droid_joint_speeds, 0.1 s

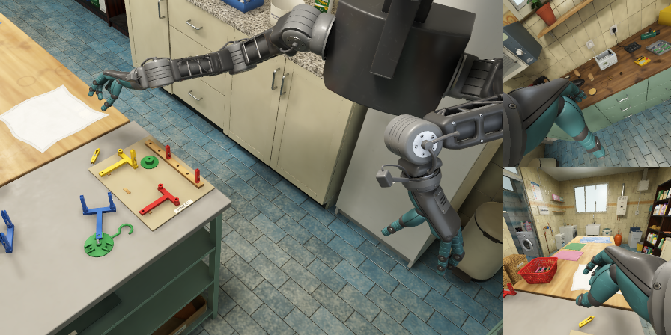R joints -27 40 42 113 -4 -80 106, 348 -748 277, 50 -41 -77, -40 -89 21, 37, tips 15 17 126, 23 80 128, 4 58 118, -10 41 66. L joints 128 24 -122 85 97 -98 127, 590 191 466, 5 -9 -99, -24 -97 7, 96, tips 15 12 123, 21 -106 124, 4 -106 125, -13 -107 122. Torso joints 509. Base. Camera 1172 71 1149, -65 -25 -72, -43 90 8

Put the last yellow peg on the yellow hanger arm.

[0.00, 0.00, 0.00, 0.00, 0.00, 0.00, 0.00, 0.28, 0.009, -0.038, -0.016, -0.017, 0.033, -0.015, 0.010, 0.018, -0.078, 0.000, 0.000, 0.000, 0.00, 0.00, 0.00, 0.00, 0.00, 0.00, 0.00, 0.00, 0.000, 0.000, 0.000, 0.000, 0.000, 0.000, 0.000, 0.000, 0.000, 0.000, 0.000, 0.000, 0.000, 0.000, 0.000, 0.00]
